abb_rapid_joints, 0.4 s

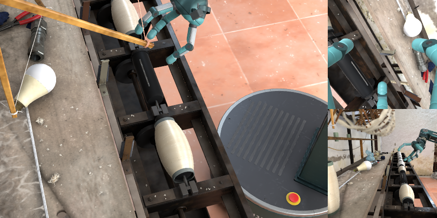R joints -30 4 107 51 -96 32, 383 340 887, 40 71 -58, 91 -28 29, 104, tips 0 -60 152, 53 30 152, -52 30 152. Torso joints 686. Camera -41 1169 1857, 25 -54 -80, -88 -47 4
MoveAbsJ [-29.7,3.9,106.6,50.5,-96.4,32.2], vmax, fine, tool0;
g_MoveTo 104.1;
Set_thumb [0.0,-60.0,152.3];
Set_index [52.6,30.4,152.5];
Set_middle [-52.3,30.2,152.1];
Set_torso [685.6];

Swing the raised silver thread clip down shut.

Stop;
